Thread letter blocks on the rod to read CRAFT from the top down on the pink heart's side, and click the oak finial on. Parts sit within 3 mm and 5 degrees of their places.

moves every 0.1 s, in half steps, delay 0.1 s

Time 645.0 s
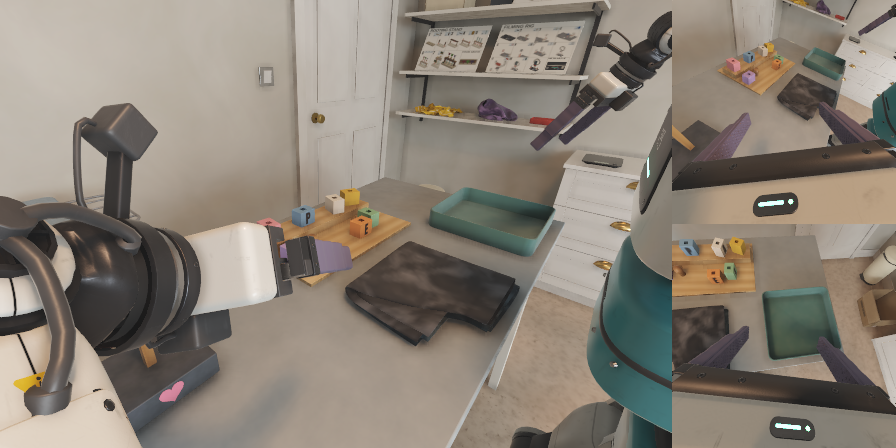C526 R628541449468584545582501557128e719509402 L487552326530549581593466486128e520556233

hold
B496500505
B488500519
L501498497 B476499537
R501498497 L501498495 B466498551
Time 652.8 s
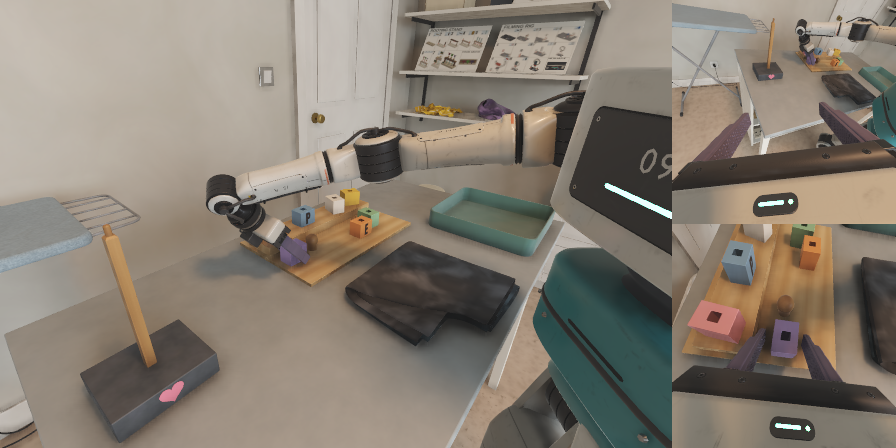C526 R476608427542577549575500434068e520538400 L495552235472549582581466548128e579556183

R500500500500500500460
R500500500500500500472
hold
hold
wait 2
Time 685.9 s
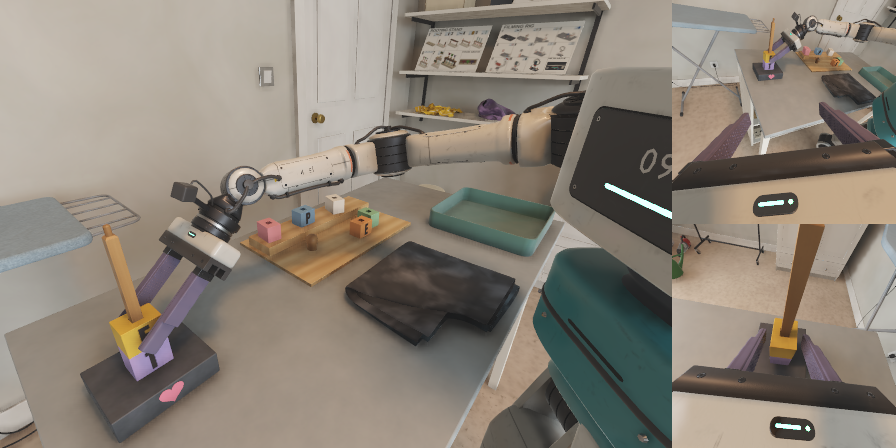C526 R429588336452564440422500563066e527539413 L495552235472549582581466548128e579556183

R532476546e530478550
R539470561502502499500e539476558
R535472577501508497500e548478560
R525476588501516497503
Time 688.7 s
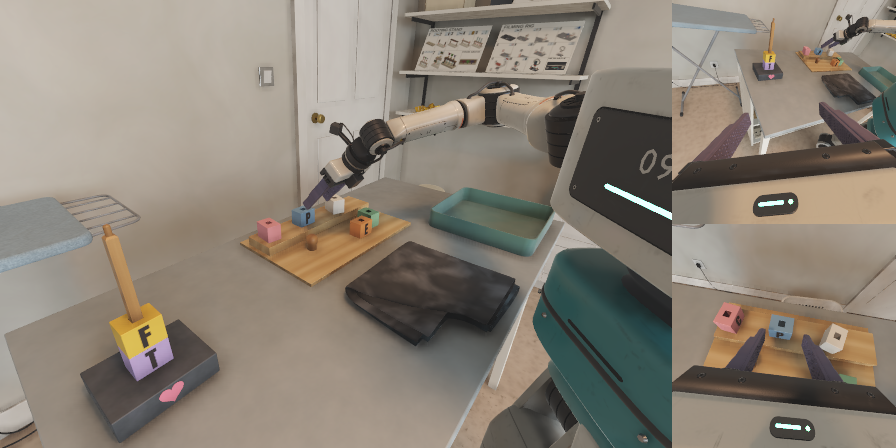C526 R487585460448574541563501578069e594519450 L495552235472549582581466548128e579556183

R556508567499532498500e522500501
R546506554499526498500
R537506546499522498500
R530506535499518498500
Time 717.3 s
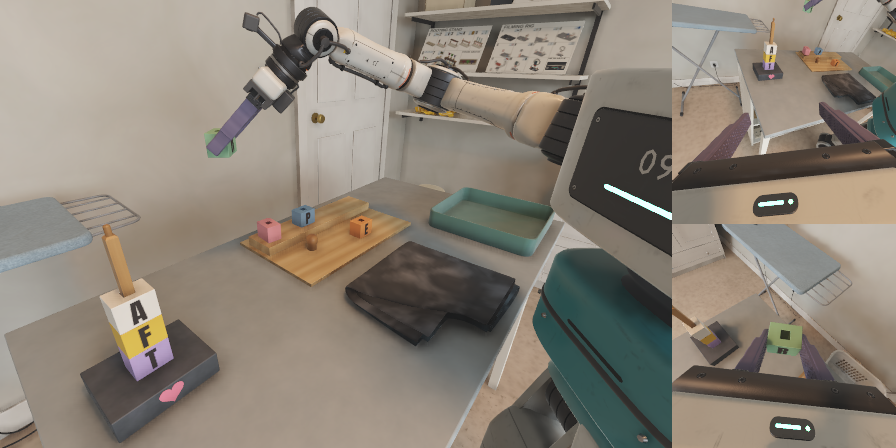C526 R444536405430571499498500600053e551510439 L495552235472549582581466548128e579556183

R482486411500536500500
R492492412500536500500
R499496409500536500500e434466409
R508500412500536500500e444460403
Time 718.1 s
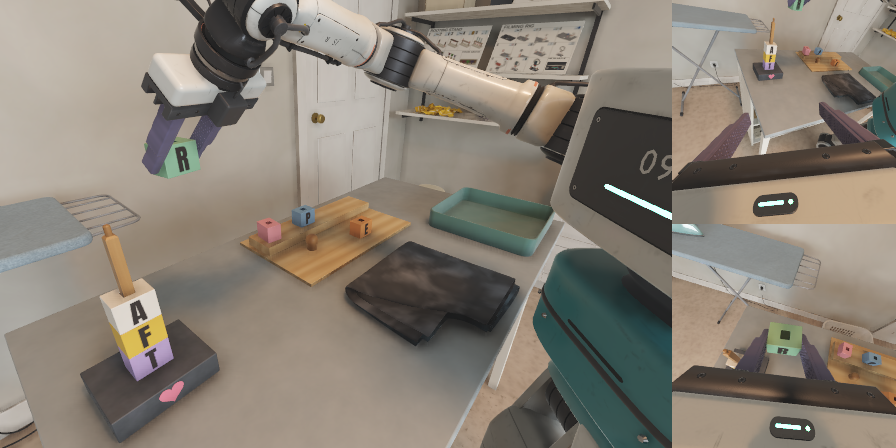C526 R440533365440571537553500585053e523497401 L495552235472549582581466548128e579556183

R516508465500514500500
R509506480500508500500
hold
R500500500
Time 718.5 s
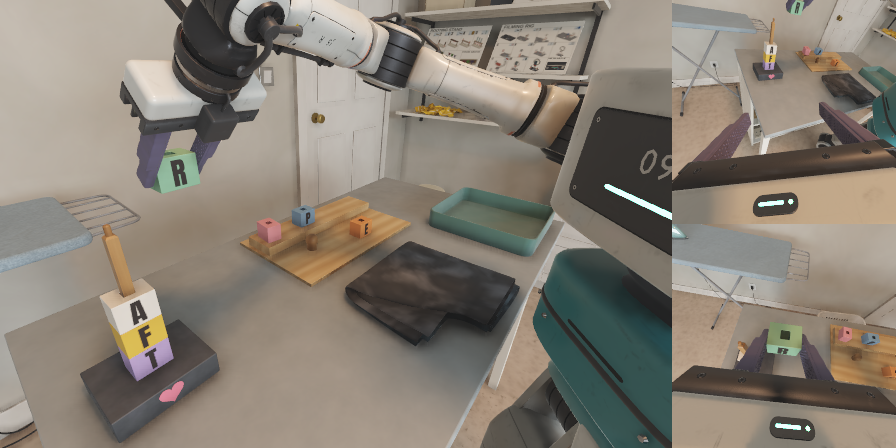C526 R444534356445570545563500578053e519497390 L495552235472549582581466548128e579556183

hold
R498500497
R490500487
R477500474
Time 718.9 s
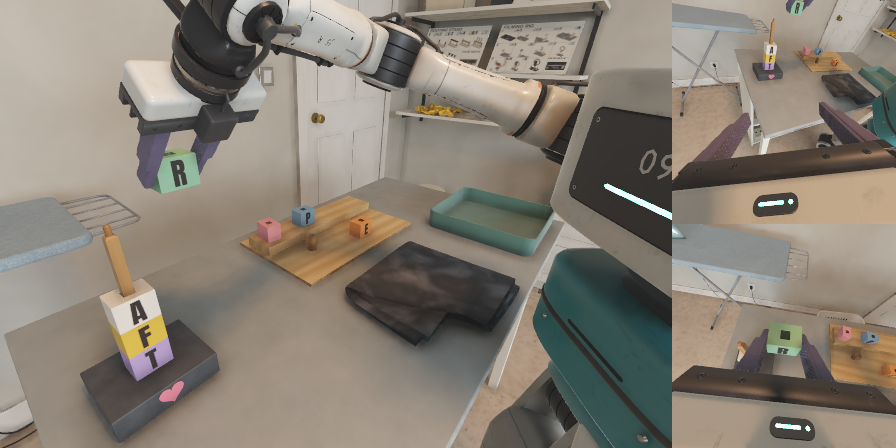C526 R444534356445571545563500578053e519497390 L495552235472549582581466548128e579556183

R464500456
R454500443
R451504438501498502500
R454508443
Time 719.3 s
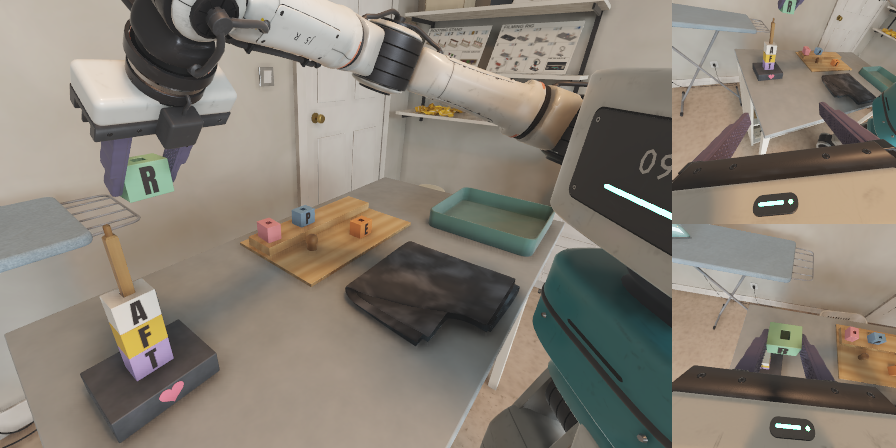C526 R438535349446571545563500578053e517497377 L495552235472549582581466548128e579556183

R469518463
R484526481
R494528494
R499524498
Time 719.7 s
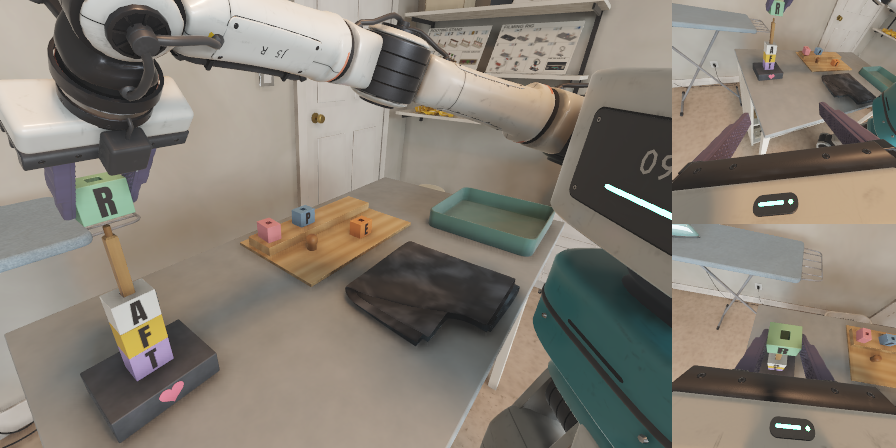C526 R430538339445571545563499578053e516501365 L495552235472549582581466548128e579556183

R500524500
R500524500
R498522501
R500524500
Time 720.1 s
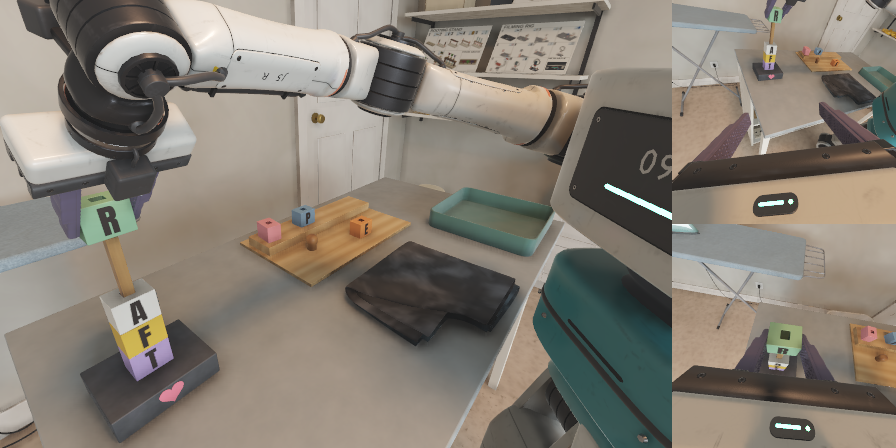C526 R429544339445570545562500578053e516503366 L495552235472549582581466548128e579556183

R500530500
R500538500
R500554500
R500566500
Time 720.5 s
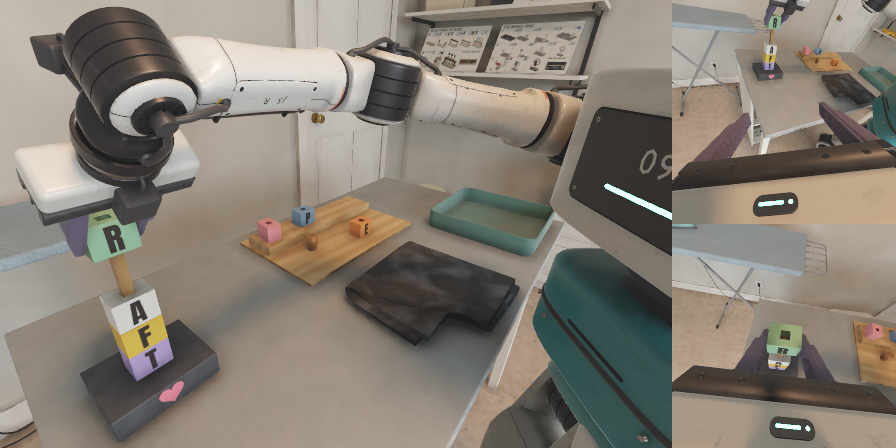C526 R429551339444570544562500578053e515506367 L495552235472549582581466548128e579556183

R500562500
R500550500
R500534500
R500522500500500500526
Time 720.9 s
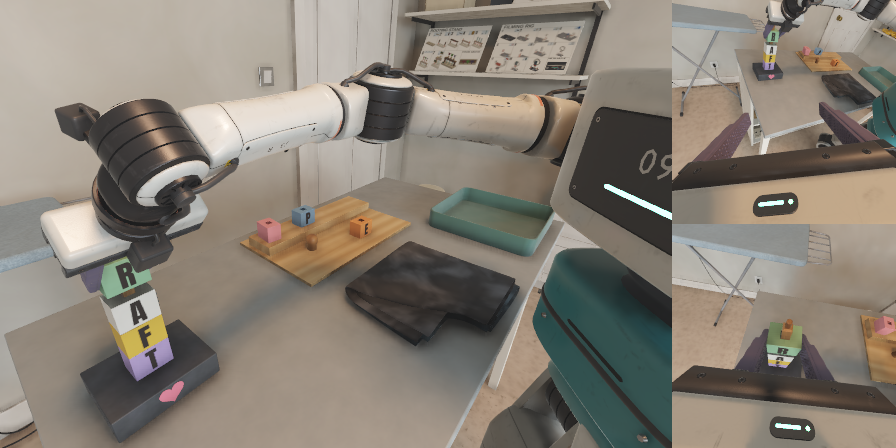C526 R429562339445570545562500578053e514513367 L495552235472549582581466548128e579556183

R502512499
hold
hold
hold
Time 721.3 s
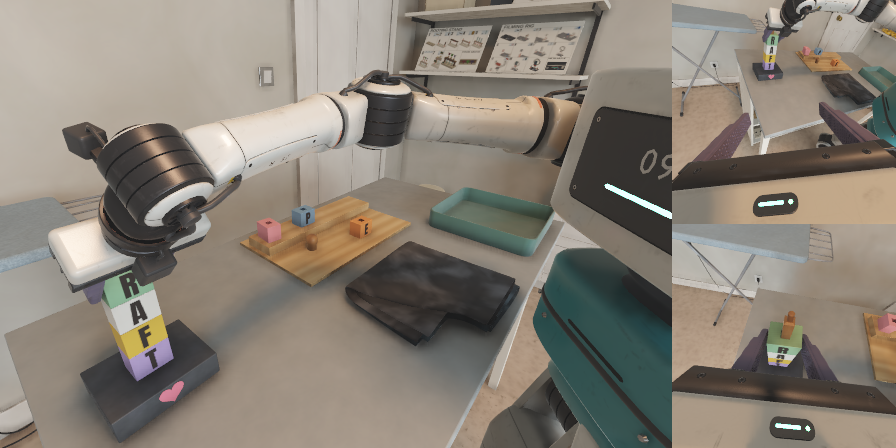C526 R429566339444570545562500578059e514514367 L495551235472549582581466548128e579556183

hold
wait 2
R502484499
R503464498
R505440497
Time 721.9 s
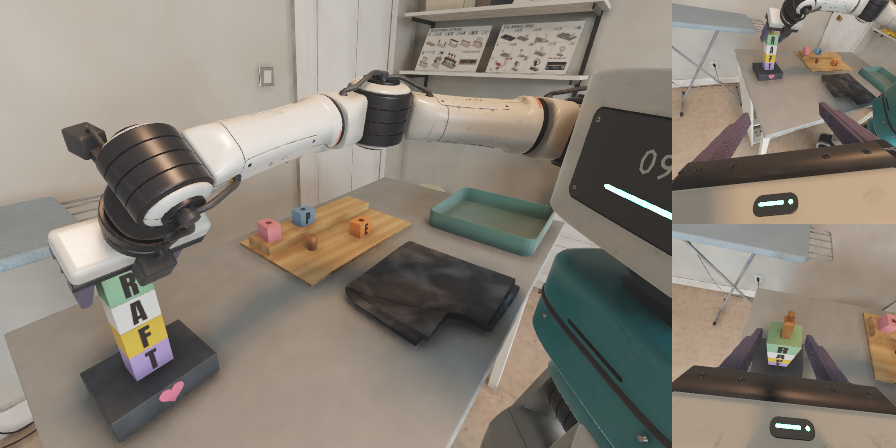C526 R430565339445570545562500578079e514514367 L495552235472549582581466548128e579556183

R506422494
R508410493
R506406494
R499404503500494500500
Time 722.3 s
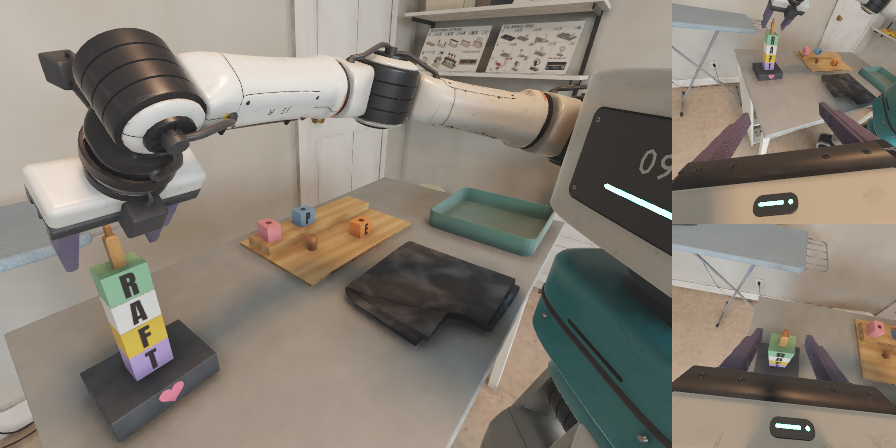C526 R431552338444570544562500578079e515506367 L495552235472549582581466548128e579556183

R488408512500488500503
R467430531500478500500
R452454545500468500500
R448472557500464500500
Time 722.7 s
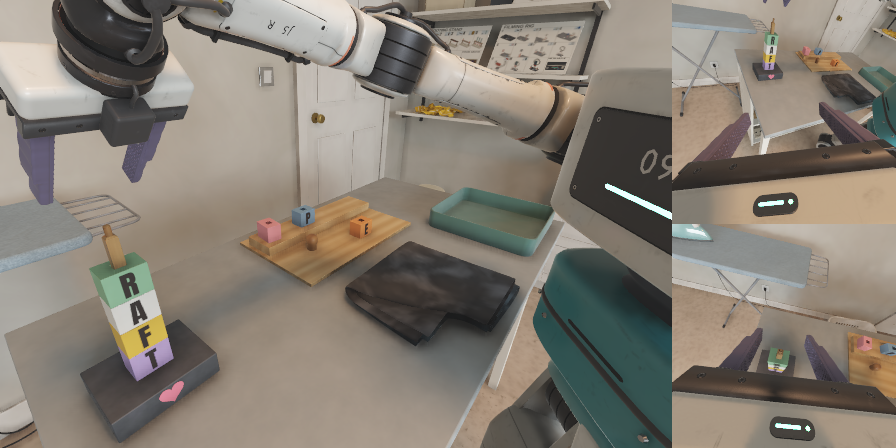C526 R429532339442570540557500582079e517497369 L495551235472549582581466548128e579556183

R453482561500464500500
R461492563498462501500
R468498568498462501500
R477506574500464500500
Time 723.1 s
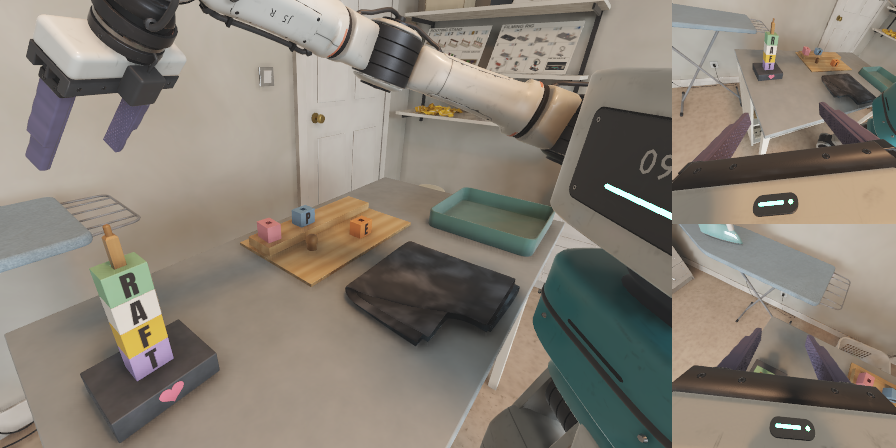C526 R418526353432571521530500596082e518497387 L495552235472549582581466548128e579556183

R486514578500464500500
R496524584500462500500
R506532587500464500500
R516538589500466500500
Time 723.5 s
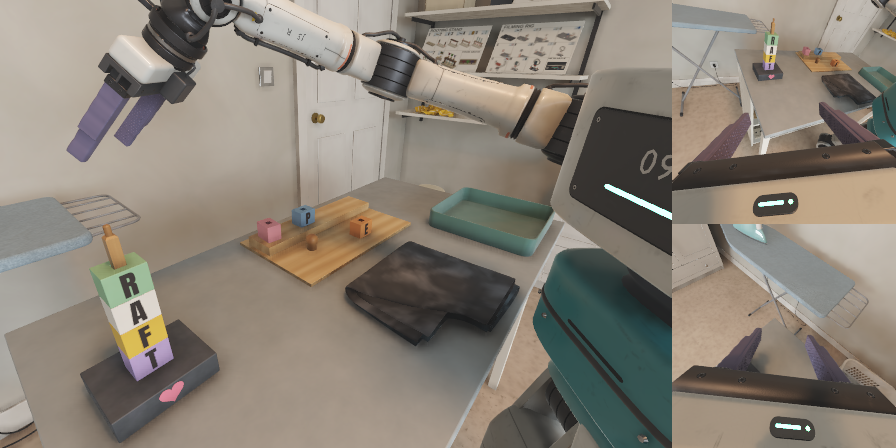C526 R415529371429571502502500600082e524503407 L495552235472549582581466548128e579556183

R524544586500468500500
R530548585500470500500
R535552582500472500500
R540552579499474498500
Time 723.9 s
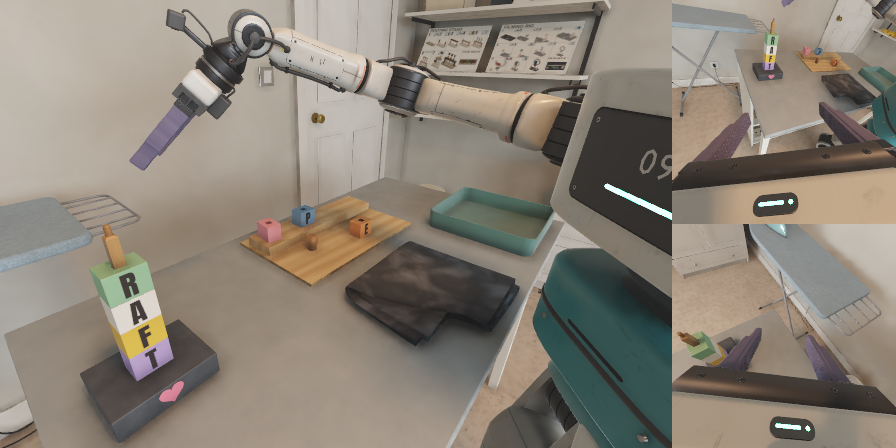C526 R420538390431570484478500597082e534512425 L495552235472549582581466548128e579556183

R542554578499476498500
R545556576500478500500
R547558575500480500500
R550560572500482500500
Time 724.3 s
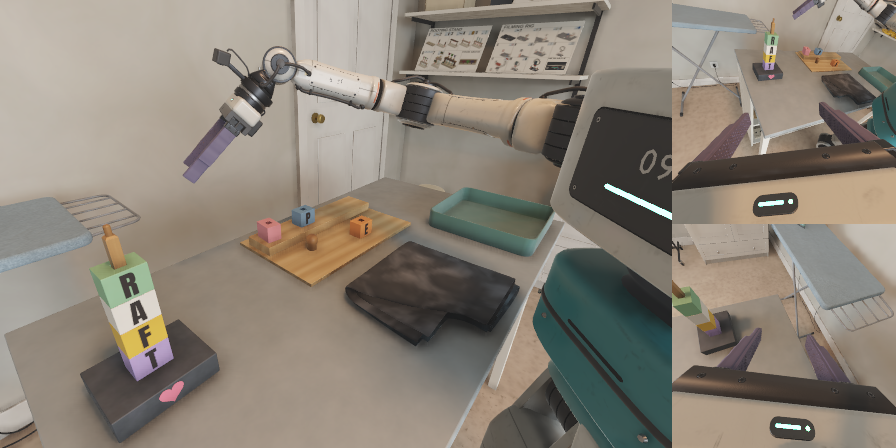C526 R428549405434570473462500593082e545520435 L495552235472549582581466548128e579556183

R552562571502482499500
R553560569502482499500
R553560566499484498500
R554562568499484498500
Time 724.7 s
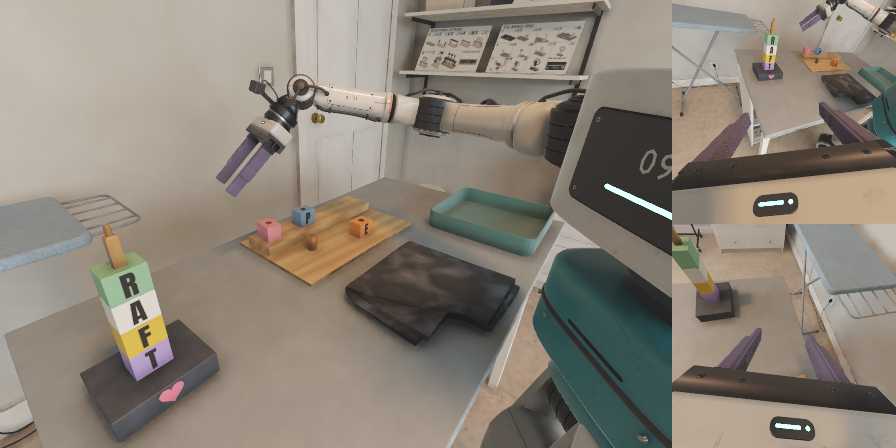C526 R440563422439571464448500586082e556525442 L495552235472549582581466548128e579556183

R556562567500484500500
R555562565500486500500
R555560560502488499500
R548552553502490499500
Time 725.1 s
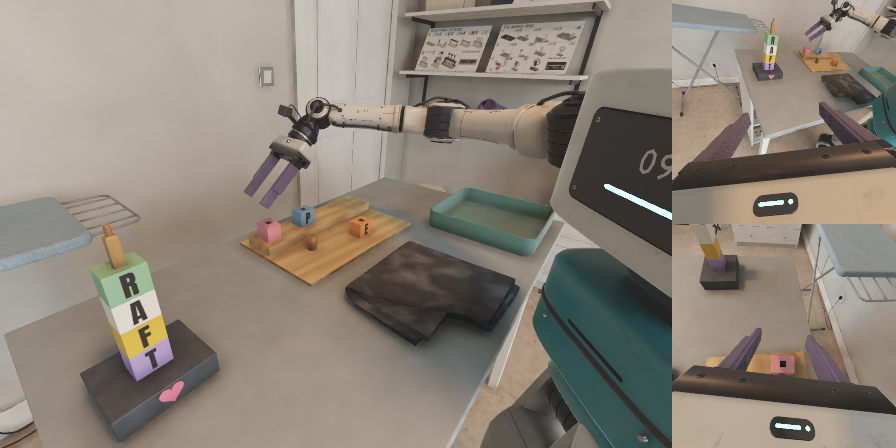C526 R453577437444570456439500579082e562529444 L495551235472549582581466548128e579556183

R543546544500490500500
R534538538500492500500
R526530529
R515516514502498499500
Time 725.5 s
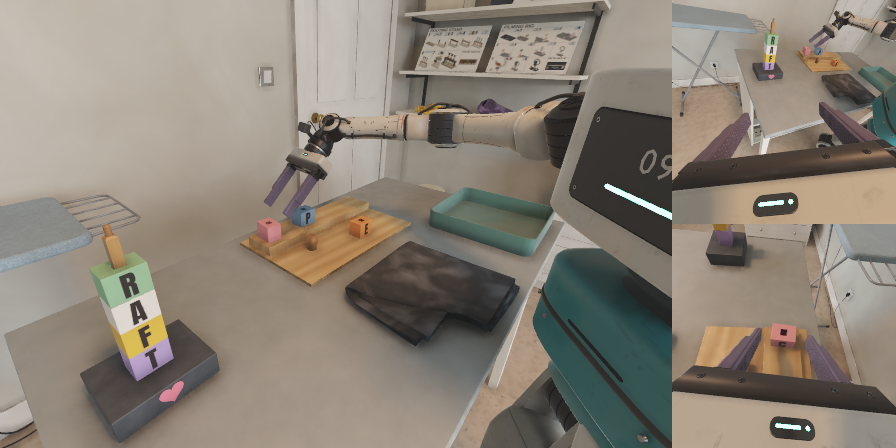C526 R462587447447570453433500574082e564532445 L495552235472549582581466548128e579556183

R506506506
hold
hold
R494508494
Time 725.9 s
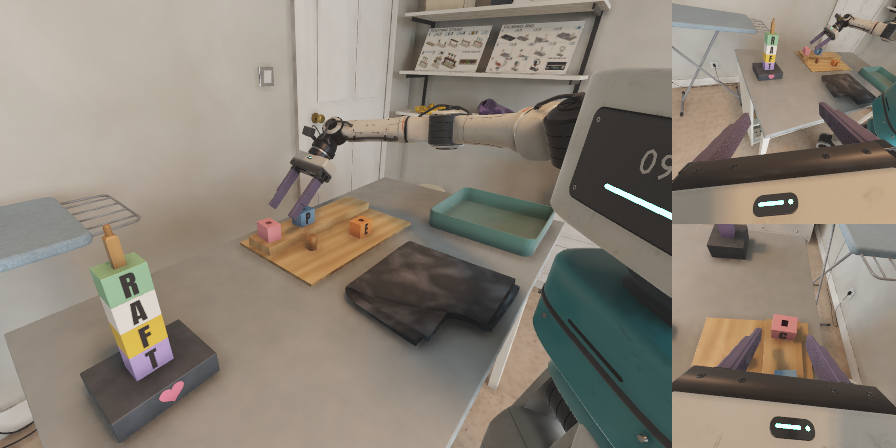C526 R464589449448571453433500574082e564532445 L495552235472549582581466548128e579556183

R486518488
R478530478
R473536474
R473538474
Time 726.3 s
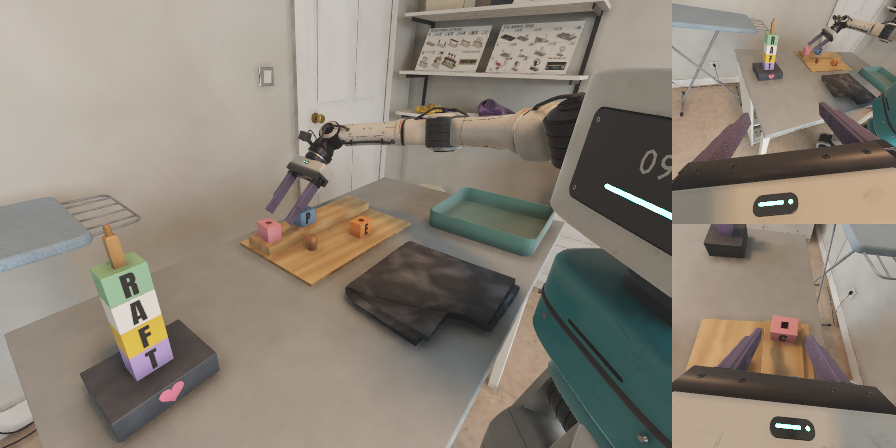C526 R461593447448571453433500574082e562534443 L495552235472549582581466548128e579556183

R475534478500500500500
R480526482e476508487
R486520488e480506491
R491510493e491502496
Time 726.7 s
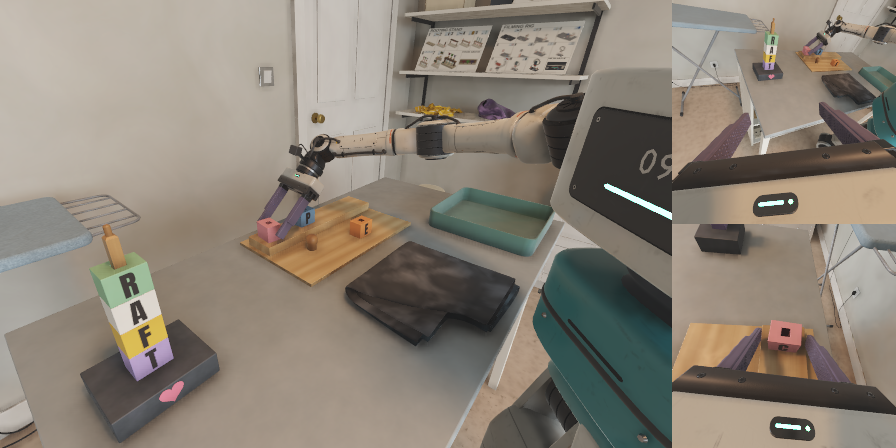C526 R456600442448571452432500574082e556537440 L495552235472549582581466548128e579556183

hold
hold
R501500502500500500460
R501500502500500500460
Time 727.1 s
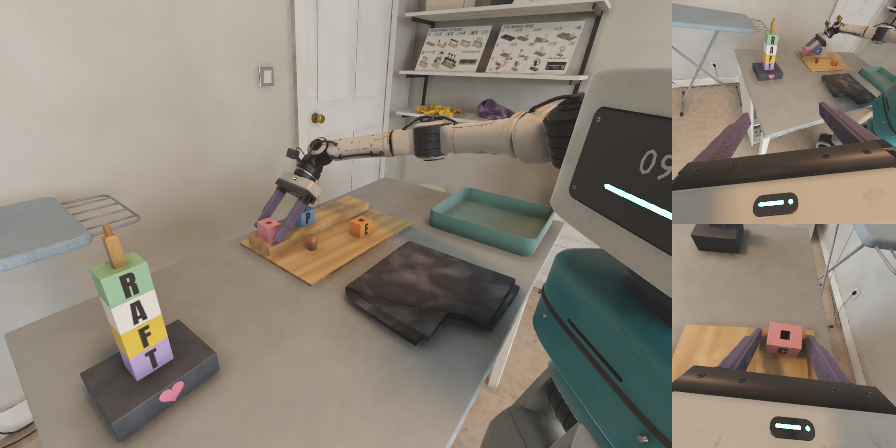C526 R455601441448571452432500574082e555537439 L495552235472549582581466548128e579556183

R500500500500500500460
R500500500500500500463
hold
hold
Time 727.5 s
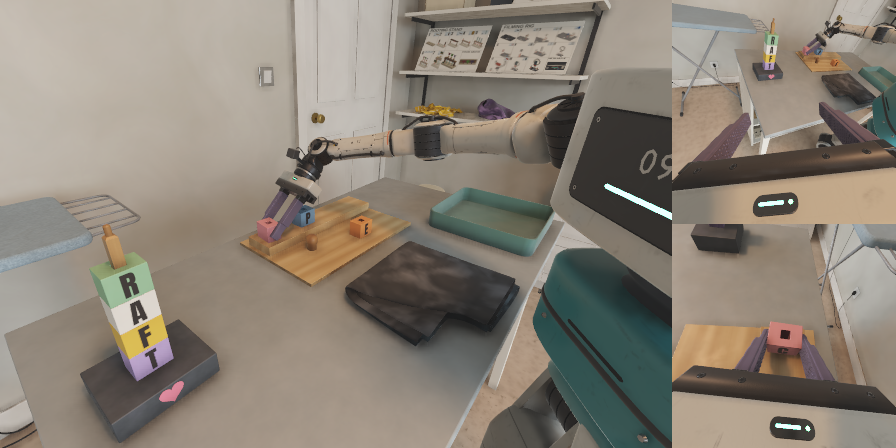C526 R455601441448571452432500574053e555538439 L495552235472549582581466548128e579556183

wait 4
R500484500
R500464500
R501440497500502500500
R499424491498504501500
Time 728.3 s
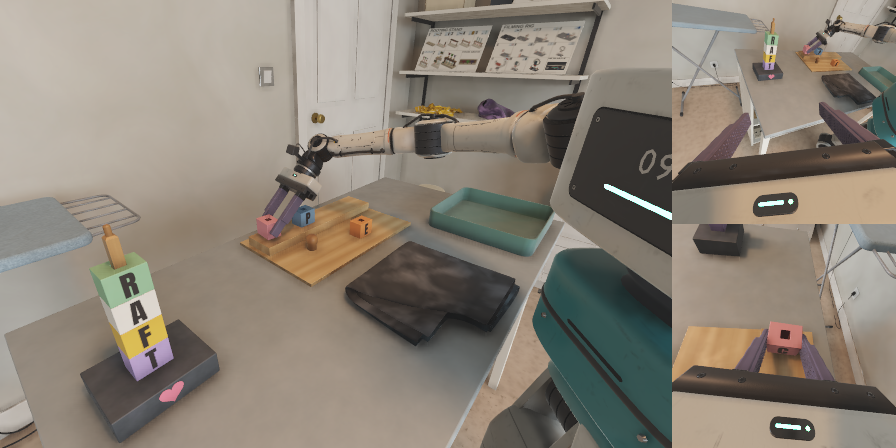C526 R455598441448571453432500574053e556536440 L495552235472549582581466548128e579556183

R498412480498508501500
R498408469500512500500
R497408460500516500500
R495410452498520501500
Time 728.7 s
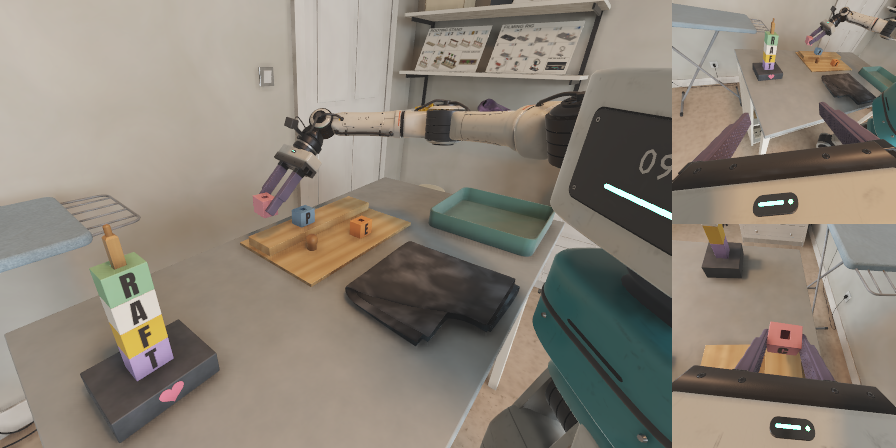C526 R455582438446571455436500577053e563529445 L495552235472549582581466548128e579556183

R494412448497522499500
R495412445499522498500
R496414442500524500500
R496416439498526501500
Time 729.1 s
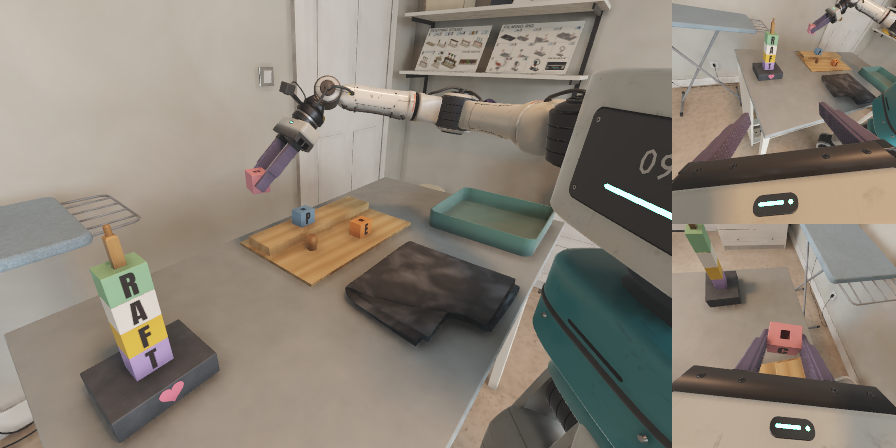C526 R453560426439571465451500587053e569523447 L495552235472549582581466548128e579556183

R495418438498526501500
R494422436497528499500
R496426430497530499500e460472484
R495432426500532500500
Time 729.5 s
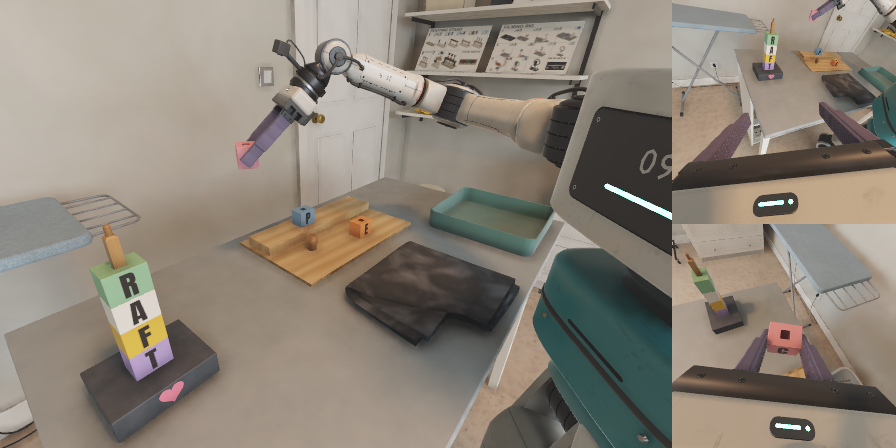C526 R453544414433571476466500594053e566520446 L495551235472549582581466548128e579556183

R495438421500534500500
R496446419500536500500
R496456419500536500500
R496466419500536500500
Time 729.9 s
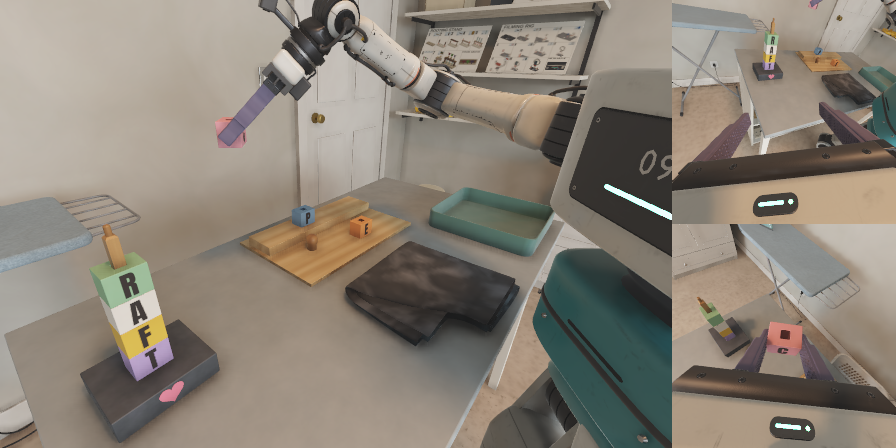C526 R451528395429571496494500600053e553513440 L495552235472549582581466548128e579556183

R496478416498536501500
R498486415498538501500
R499498417500538500500
R499510417500536500500
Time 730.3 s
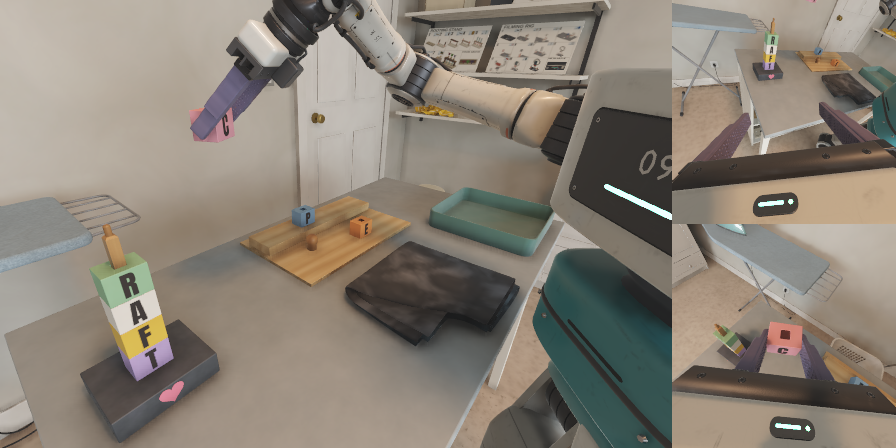C526 R451523377431571515522500598053e535505424 L495552235472549582581466548128e579556183

R499522417500536500500e447466399
R500530418500536500500e461452395
R500534423500532500500e472454398
R502536433498528501500e481466406
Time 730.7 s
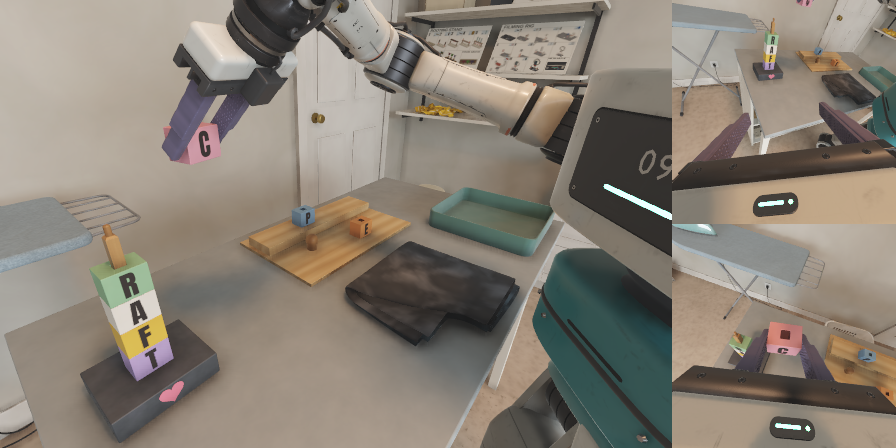C526 R450526361437571532545500589053e523497402 L495552235472550582581466548128e579556183

R501532451498520501500e490476429
R501522467498512501500e496482451
R502510485e498488473
R501504497499502498500
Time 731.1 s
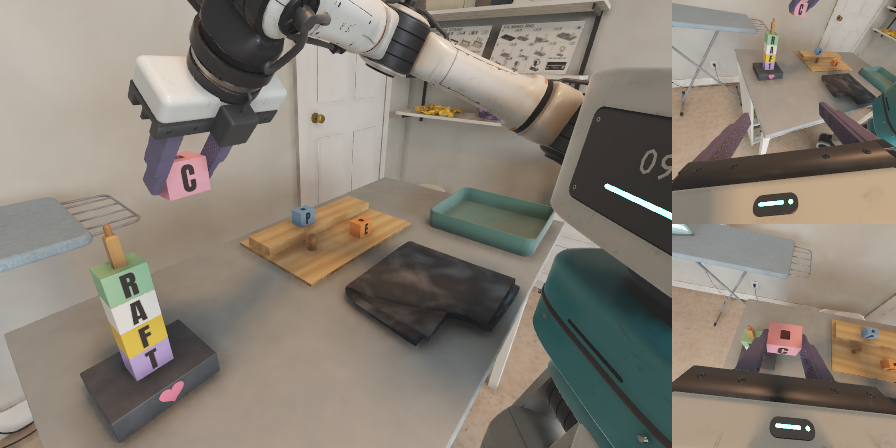C526 R450533348444570544561500579053e520491386 L495552235472549582581466548128e579556183

R500500500499500498500
R500500500
R497500499
R485500495
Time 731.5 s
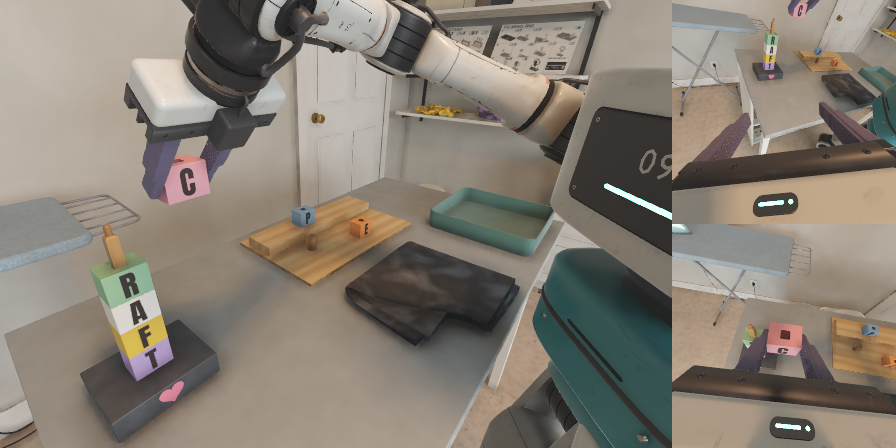C526 R451534347445571544563500578053e520490385 L495552235472549582581466548128e579556183

R469500488
R447502478501502502500
R430502472
R427504471502500503500
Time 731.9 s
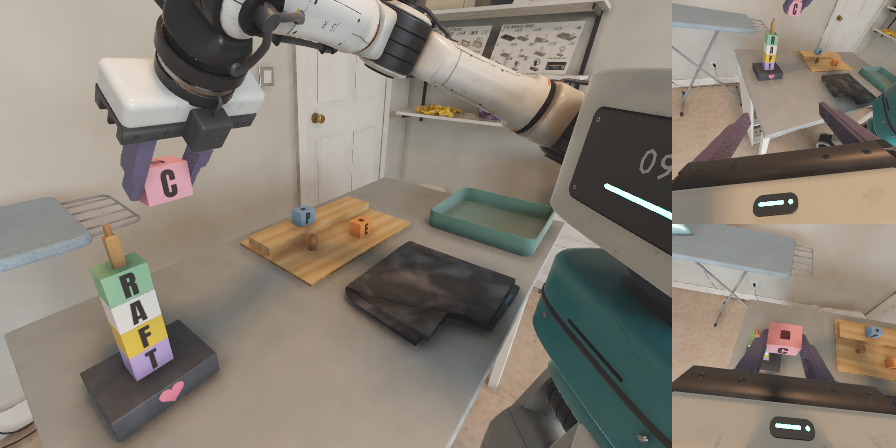C526 R444534345445571545563500577053e519492379 L495551235472549582581466548128e579556183

R432510473
R454518481
R476526491
R492526498
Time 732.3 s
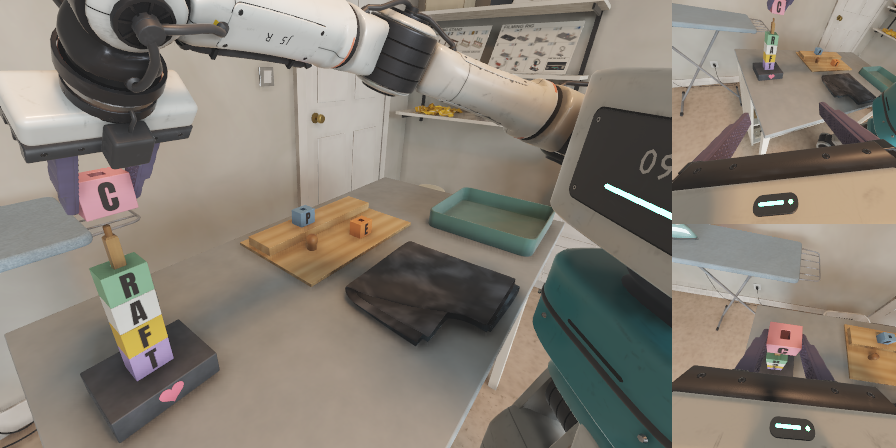C526 R430537339445570546564500577053e517497364 L495552235472549582581466548128e579556183

R500524500
R500522500
R500522500
R500522500
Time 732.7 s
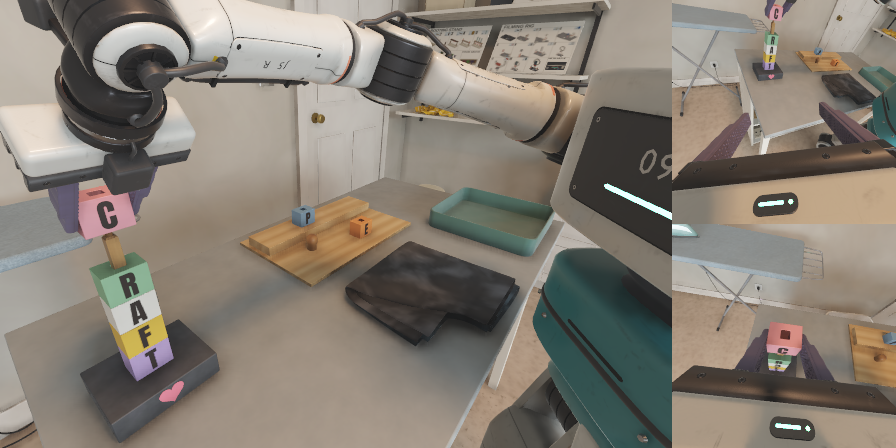C526 R429542339444570545563500578053e517499365 L495552235472549582581466548128e579556183

R500522500
R500522500
R500522500
R500522500
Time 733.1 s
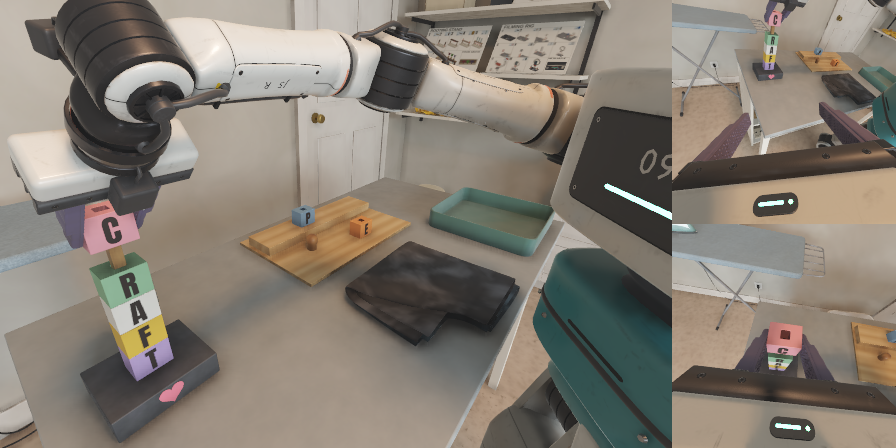C526 R429547339444570545563500577053e516502365 L495552235472549582581466548128e579556183

R500522500
R500520500
R500520500
R500520500
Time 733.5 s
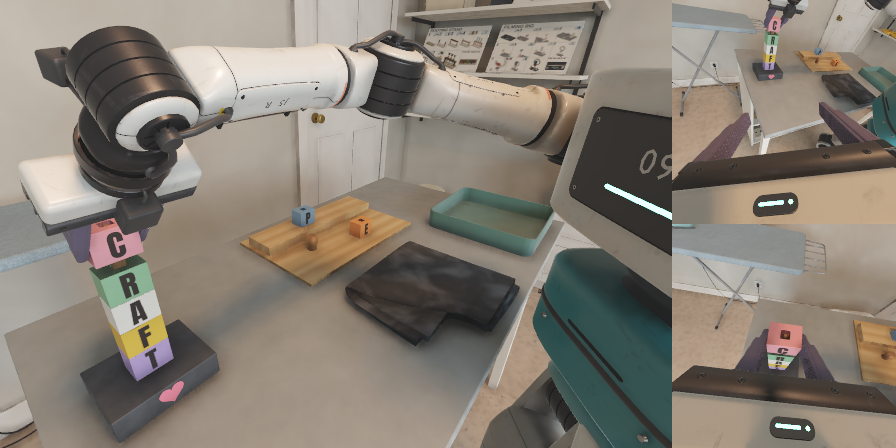C526 R429552339444570545563500577053e515504366 L495552235472549582581466548128e579556183

R500520500500500500526
R500512500
hold
hold
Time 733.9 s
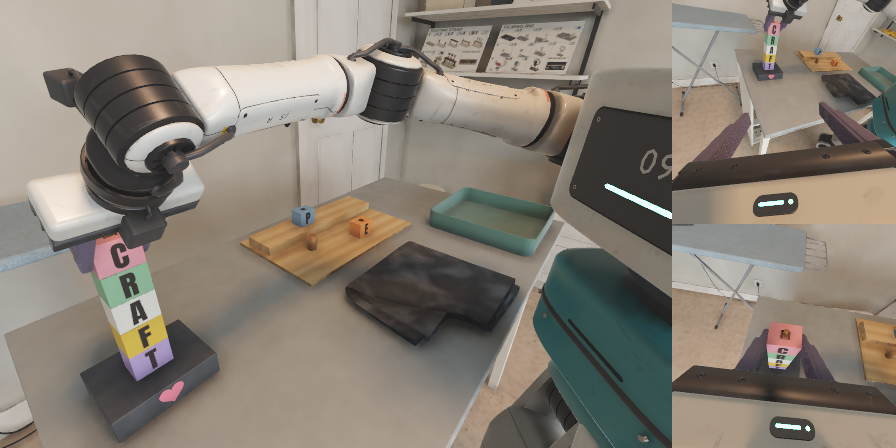C526 R429555339444570545563500577053e515505366 L495552235472549582581466548128e579556183

hold
hold
hold
hold
R513492490
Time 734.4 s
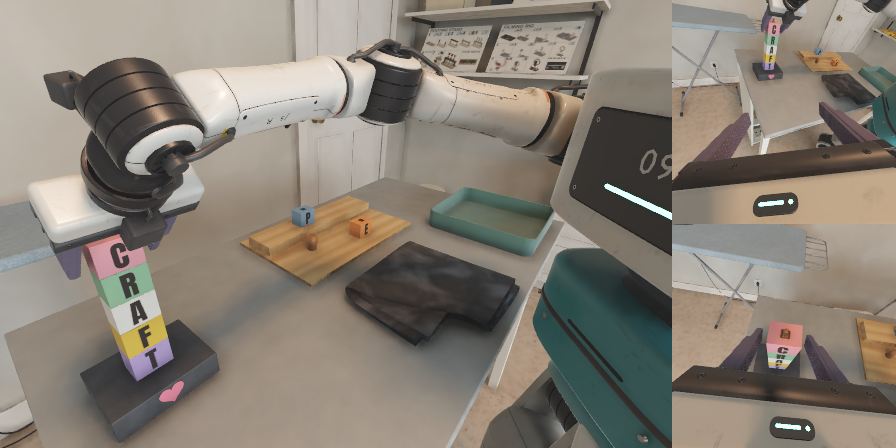C526 R429556339444570545563500577079e515506366 L495552235472549582581466548128e579556183

R527484479
R545476466
R561474461500500500483
R577480480
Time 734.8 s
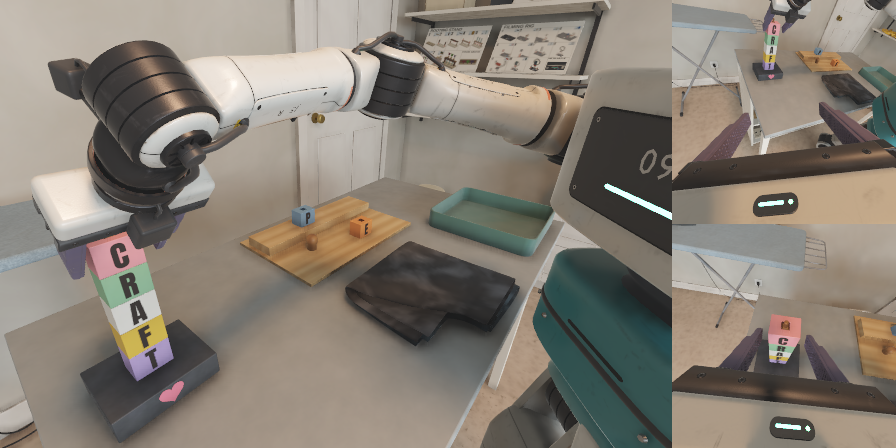C526 R435553335444570545563500577079e516503366 L495552235472549582581466548128e579556183

R587494509
R581510545500506500500
R569526573501510497500e510478571
R558538589501512497500e516468570
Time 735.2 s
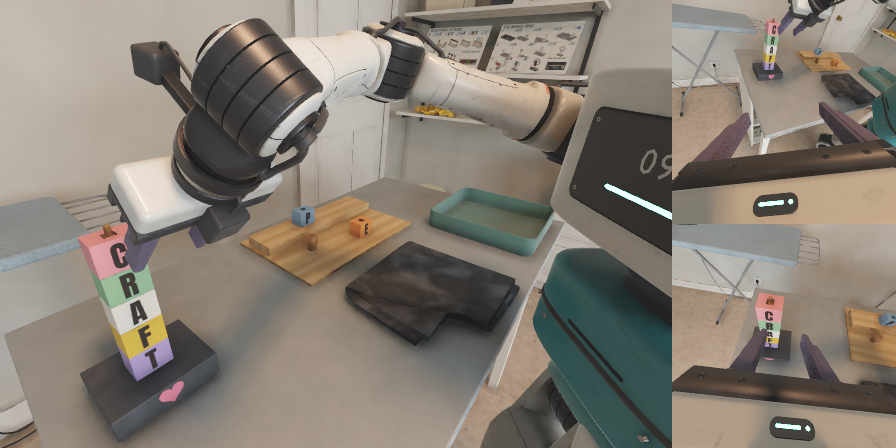C526 R452551336444569546564501577062e516499375 L495551235472549582581466548128e579556183

R551540598501516497500e518472566
R544542602499520498500e515494568
R537544601499520498500e513512569
R535546602500520496500e515518568
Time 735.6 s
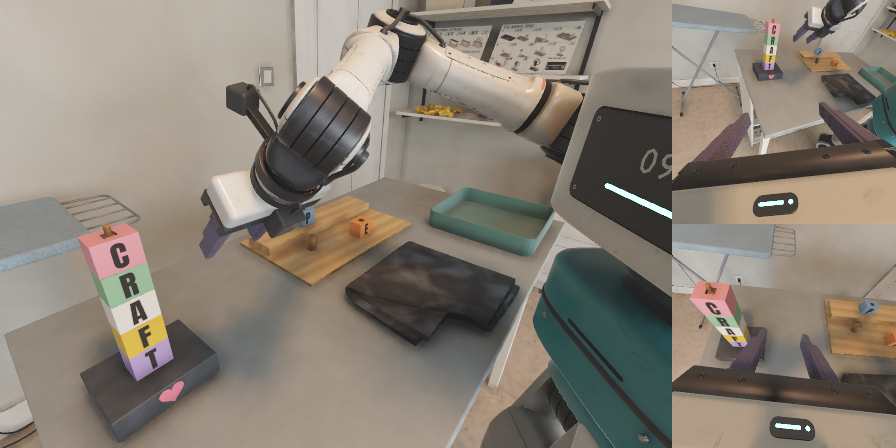C526 R464559356449569551571501570062e520494391 L495551235472549582581466548128e579556184

R533544602501522497500e517518564
R532544600499524498500
R532546600499522498500
R530546601502522499500
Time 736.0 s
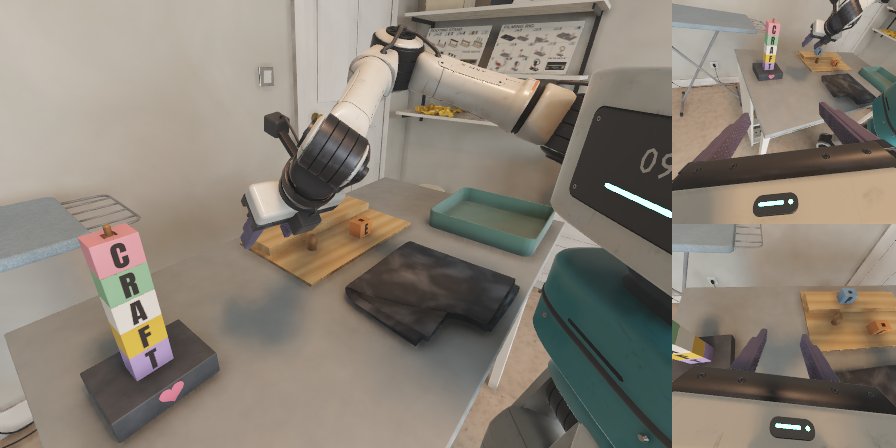C526 R471569377458570558581501558062e524498406 L495551235472549582581466548128e579556184

R529546599502524499500
R528546597500524500500
R528546597499524498500e531520549
R530548596499524498500e533528548
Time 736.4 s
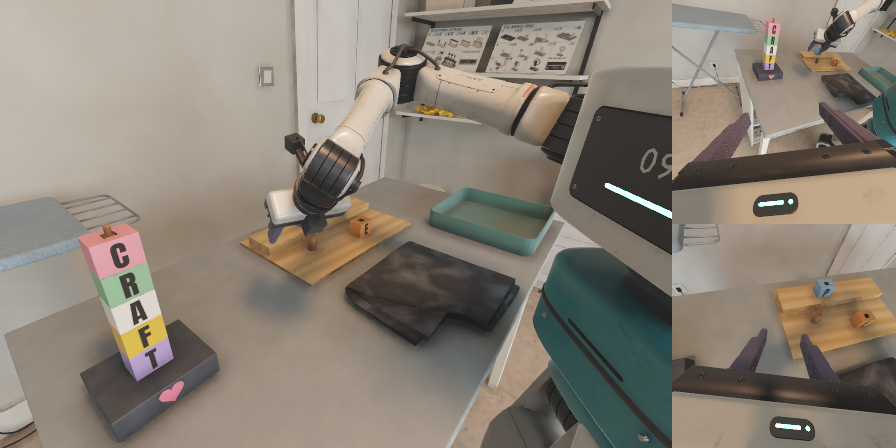C526 R478579399469570564590500543062e530505419 L495552235472549582581466548128e579556184

R529548595500524500500
R526544587500524500500
R522538575500520500500
R516530558500516500500
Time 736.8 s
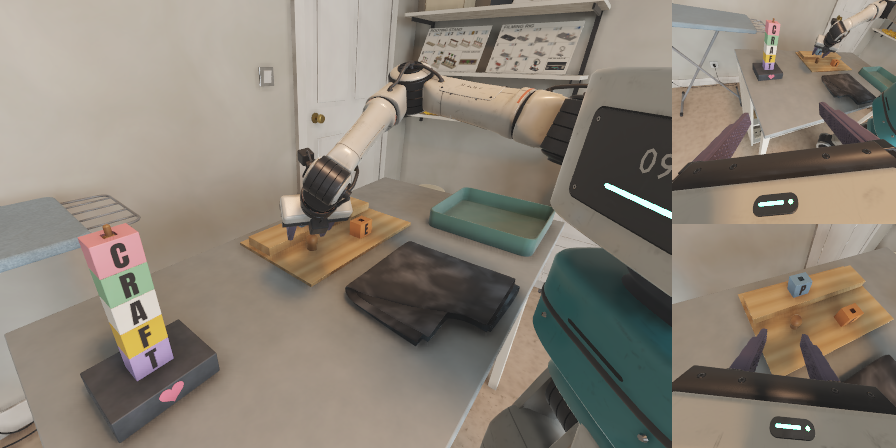C526 R483588418480571568596500528062e538511428 L495552235472549582581466548128e579556184

R513522541500510500500
R507510519500506500500
R503504505
hold
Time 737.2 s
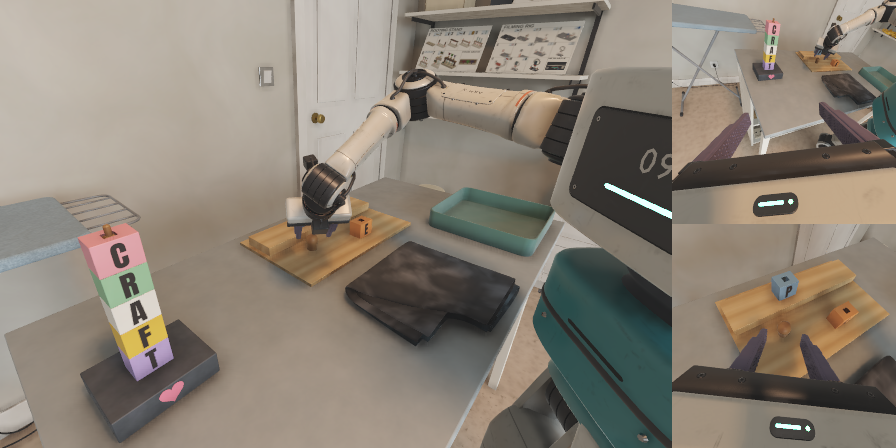C526 R487594429488571569598500518062e541513432 L495552235472549582581466548128e579556184

hold
R498508508
R497518518
R494530529
